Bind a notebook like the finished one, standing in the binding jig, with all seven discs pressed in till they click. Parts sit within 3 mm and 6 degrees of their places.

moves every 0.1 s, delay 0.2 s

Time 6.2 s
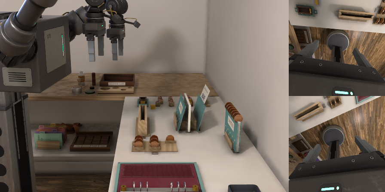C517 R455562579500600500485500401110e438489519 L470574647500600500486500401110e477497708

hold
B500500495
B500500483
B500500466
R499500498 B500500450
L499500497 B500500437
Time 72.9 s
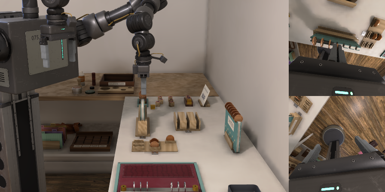C517 R428562552500600500447500415110e388489503 L498608619500600500500500400003e509512674

L500508500
L500509500
L500509500
L500509500
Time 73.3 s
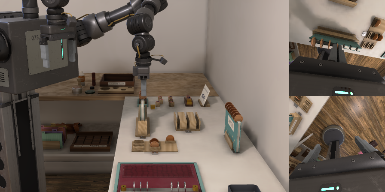C517 R428562552500600500447500415110e388489503 L498610619500600500500500400003e510513673

L500508500
L499507500
hold
hold
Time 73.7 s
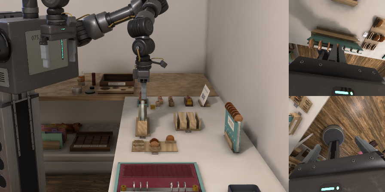C517 R428562552500600500447500415110e388489503 L498613619500600500500500400003e511516673

L500502500
L500498500
L500497500
L500496500
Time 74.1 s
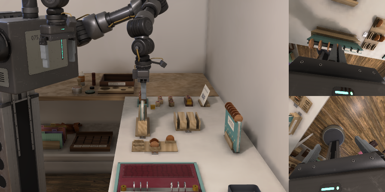C517 R428562552500600500447500415110e388489503 L498613619501600500500500400003e511516672

hold
hold
hold
hold
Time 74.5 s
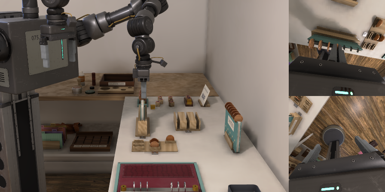C517 R428562552500600500447500415110e388489503 L498612619500600500500500400003e511515673

hold
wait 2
L500504500e499499497
L500507500
L500506500
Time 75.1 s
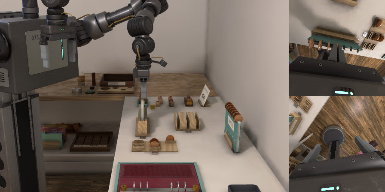C517 R428562552500600500447500415110e388489503 L498612619500600500500500400003e511515673

L500505500500500500510
hold
hold
L500504500
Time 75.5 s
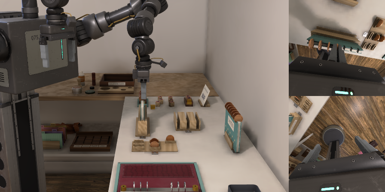C517 R428562552500600500447500415110e388489503 L498613619500600500500500400003e510515672

hold
hold
hold
hold
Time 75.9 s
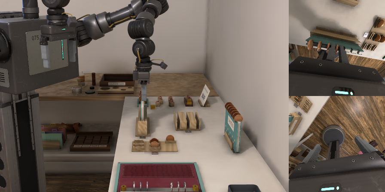C517 R428562551500600500447500415110e388489503 L498614619500600500500500400013e511516672

hold
L500488501
L500476499
L501474493
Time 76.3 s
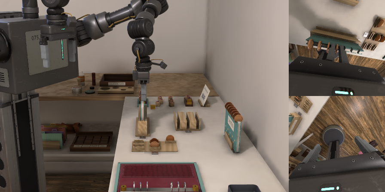C517 R428562552500600500447500415110e388489503 L498614619500600500500500400013e511516672

L503481483
L507490468
L511496454
L512500446
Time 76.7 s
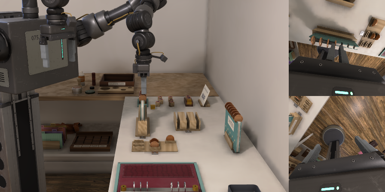C517 R428562552500600500447500415110e388489503 L498606617500600500500500400013e508510672

L512501443500499500503
L512500443
L512501442
L512506445
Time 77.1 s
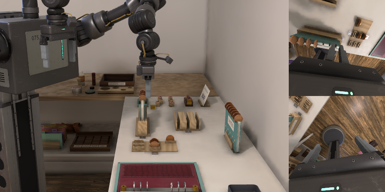C517 R428562551500600500447500415110e388489503 L503605597500600500500500400013e506511655

L512514448
L509528460
L506540472
L504549486
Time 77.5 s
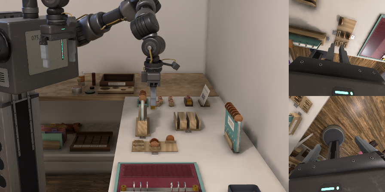C517 R428562552500600500447500415110e388489503 L508607576500600500501500400016e499516634

L503551496
L501544500
L500531501
L500516500
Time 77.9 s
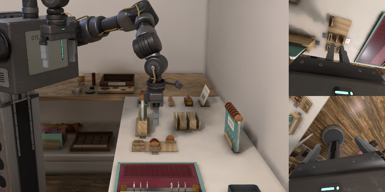C517 R428562551500600500447500415110e388489503 L509624568500600500501500400016e498530624

hold
hold
hold
hold
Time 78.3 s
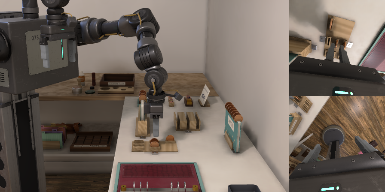C517 R428562551500600500447500415110e388489503 L510633568500600500501500400016e499535623

L500507501
L499514501
L499518501
L500515500
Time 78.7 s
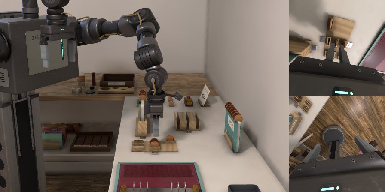C517 R428562552500600500447500415110e388489503 L510633568500600500501500400016e499536623

L500511501
L500506501
L500503500
L500501500
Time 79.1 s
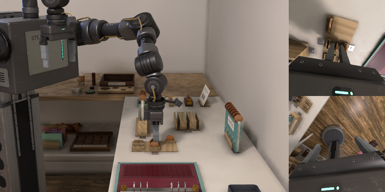C517 R428562552500600500447500415110e388489503 L510639568500600500501500400016e499540622

hold
L500500500500500500484
hold
hold
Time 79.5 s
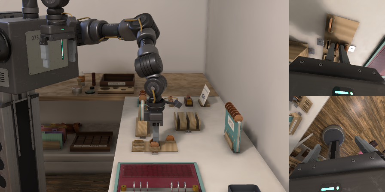C517 R428562552500600500447500415110e388489503 L509640568500600500501500400016e499540622

hold
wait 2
L499486500
L499470500
L500453500
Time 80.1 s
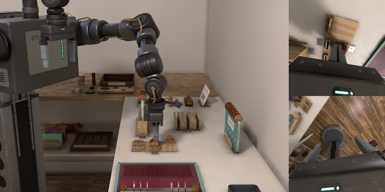C517 R428562552500600500447500415110e388489503 L510640568500600500501500400003e499540622

L500445501
L499441504
L497443509
L494454522
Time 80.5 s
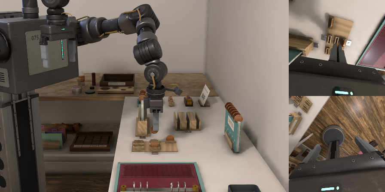C517 R428562552500600500447500415110e388489503 L510625568500600500501500400003e498530625

L491468535
L489485548
L487495556
L486501559
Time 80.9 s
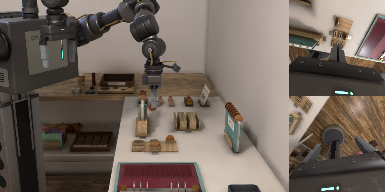C517 R428562551500600500447500415110e388489503 L507606576501600500501500400003e499515635

L485502559e513492551
L486502554
L487503548
L491506534
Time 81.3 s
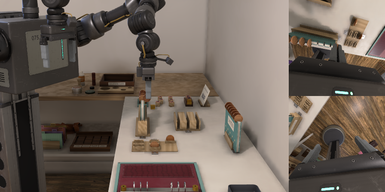C517 R428562552500600500447500415110e388489503 L502605598501600499501499400003e506511655

L495509520
L498508509
hold
hold
